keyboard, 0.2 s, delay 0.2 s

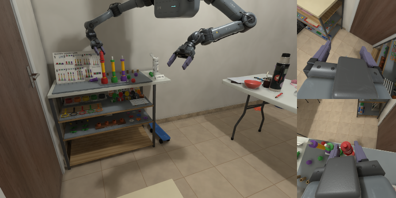R -410 216 1448, 48 67 -57, -76 0 -65, 47. L 157 203 915, -57 62 -54, -69 0 72, 94. Base. Camera 1326, 0 41 91, 100 0 0

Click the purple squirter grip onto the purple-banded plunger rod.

R> a9 r22 s4 i2 e3 j1 z3
